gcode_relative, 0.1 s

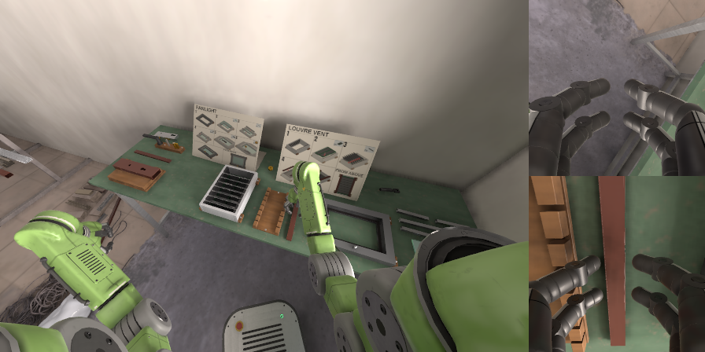R 486 -230 37, -1 0 -100, -47 -88 0, 29, tips 19 -23 147, 18 23 147, -18 23 147, -18 -23 146. L 439 501 129, 30 25 -92, 94 10 34, 13, tips 18 14 147, 18 -14 147, -18 -14 146, -18 15 146. Base. Camera 110 -13 748, 64 -12 -76, -18 -98 0

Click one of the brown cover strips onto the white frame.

T1 G91 G1 X0.9 Y0.3 Z-0.7 A0.0 B0.0 C0.0 S29.0
T2 G91 G1 X0.0 Y0.0 Z0.0 A0.0 B0.0 C0.0 S11.9
